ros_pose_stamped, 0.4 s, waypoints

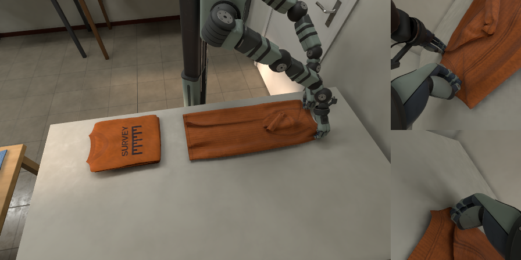R 621 -175 792, 1 0 -100, 51 -86 1, 0, tips 14 44 97, 17 49 103, 3 48 102, -10 53 102. L 536 -18 791, -1 -1 -100, -51 86 0, 0, tips 13 -44 98, 17 -49 103, 4 -49 102, -11 -53 102. Base. Camera 268 -911 1701, -21 50 -84, 93 37 -2
right_pose: {position: {x: 0.6212, y: -0.1748, z: 0.7924}, orientation: {x: 0.964, y: 0.266, z: 0.007, w: 0.001}}
right_gripper: {position: 0.0000}
right_thumb: {thumb_x: 0.0141, thumb_y: 0.0436, thumb_z: 0.0975}
right_index: {index_x: 0.0174, index_y: 0.0491, index_z: 0.1031}
right_middle: {middle_x: 0.0033, middle_y: 0.0476, middle_z: 0.1020}
right_ring: {ring_x: -0.0104, ring_y: 0.0526, ring_z: 0.1018}
left_pose: {position: {x: 0.5358, y: -0.0175, z: 0.7914}, orientation: {x: 0.266, y: -0.964, z: 0.003, w: 0.006}}
left_gripper: {position: 0.0000}
left_thumb: {thumb_x: 0.0133, thumb_y: -0.0441, thumb_z: 0.0975}
left_index: {index_x: 0.0165, index_y: -0.0489, index_z: 0.1030}
left_middle: {middle_x: 0.0035, middle_y: -0.0492, middle_z: 0.1021}
left_ring: {ring_x: -0.0106, ring_y: -0.0532, ring_z: 0.1020}
base: {forward: 0.0000, left: 0.0000, turn_left: 0.000}

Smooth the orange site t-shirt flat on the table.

right_pose: {position: {x: 0.6219, y: -0.1753, z: 0.7924}, orientation: {x: 0.964, y: 0.266, z: 0.006, w: 0.001}}
right_gripper: {position: 0.0198}
right_thumb: {thumb_x: 0.0122, thumb_y: 0.0240, thumb_z: 0.1044}
right_index: {index_x: 0.0181, index_y: 0.0555, index_z: 0.1057}
right_middle: {middle_x: 0.0035, middle_y: 0.0568, middle_z: 0.1058}
right_ring: {ring_x: -0.0104, ring_y: 0.0552, ring_z: 0.1018}
left_pose: {position: {x: 0.5353, y: -0.0168, z: 0.7912}, orientation: {x: 0.267, y: -0.964, z: 0.002, w: 0.006}}
left_gripper: {position: 0.0215}
left_thumb: {thumb_x: 0.0125, thumb_y: -0.0238, thumb_z: 0.1045}
left_index: {index_x: 0.0182, index_y: -0.0591, index_z: 0.1069}
left_middle: {middle_x: 0.0036, middle_y: -0.0561, middle_z: 0.1054}
left_ring: {ring_x: -0.0106, ring_y: -0.0553, ring_z: 0.1024}
